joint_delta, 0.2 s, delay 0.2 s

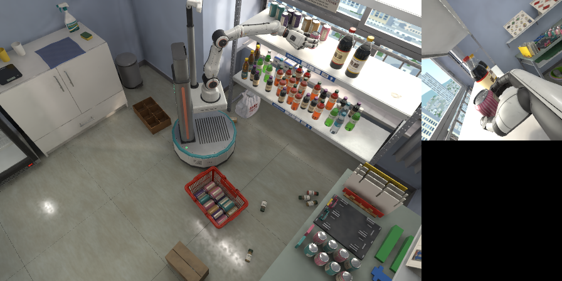R joints -7 5 89 -88 46 150, 803 -50 1202, 96 9 -27, 10 -100 1, 59, tips 21 26 177, 34 105 178, 9 106 178, -14 61 80, -31 59 72. Torso joints 306. Base. Camera -246 -1615 2333, 11 58 -81, 98 -18 1

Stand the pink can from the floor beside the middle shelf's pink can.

R469590410480532507485t504539490i498480496m499480494r499501500l501500500 B500500500
